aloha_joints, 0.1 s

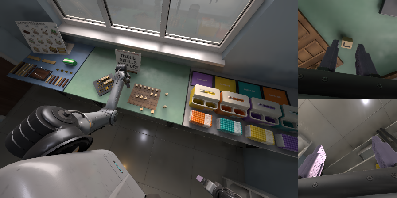R joints 8 71 -40 118 -71 -31 121, 280 -369 887, 0 0 -100, 0 100 0, 94. L joints 12 9 36 80 9 -95 -58, 417 544 857, 0 0 -100, 23 97 0, 36. Torso joints 542. Base. Head 45 66. Camera 202 42 1652, 29 29 -91, 71 -71 0
[0.206, 0.164, 0.620, 1.394, 0.149, -1.657, -1.015, 0.38, 0.146, 1.236, -0.704, 2.059, -1.233, -0.546, 2.108, 1.00, 0.542, 0.000, 0.000, 0.000, 0.785, 1.151]

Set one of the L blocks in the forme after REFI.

[0.210, 0.160, 0.629, 1.341, 0.134, -1.603, -1.026, 0.38, 0.146, 1.237, -0.704, 2.059, -1.232, -0.546, 2.108, 1.00, 0.542, 0.000, 0.000, 0.000, 0.784, 1.152]
